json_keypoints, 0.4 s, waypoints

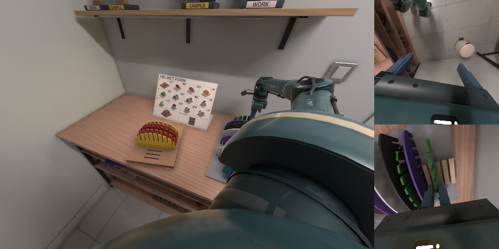R 252 -766 117, -1 0 -100, 36 -93 0, 13. L 271 330 458, 1 0 -100, 0 100 0, 110. Base. Head -45 41. Camera 89 -60 585, 54 -54 -65, -71 -71 0
{"right": {"points": [252.8, -766.1, 236.9, 246.0, -750.8, 117.0, 258.0, -781.4, 116.9]}, "left": {"points": [269.8, 330.1, 578.0, 270.6, 395.3, 458.1, 270.7, 265.3, 457.9]}, "base": [0.0, 0.0, 0.000], "head": [-0.784, 0.707]}

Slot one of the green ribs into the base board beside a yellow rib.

{"right": {"points": [252.9, -765.9, 237.1, 248.4, -756.8, 117.2, 255.7, -775.4, 117.1]}}
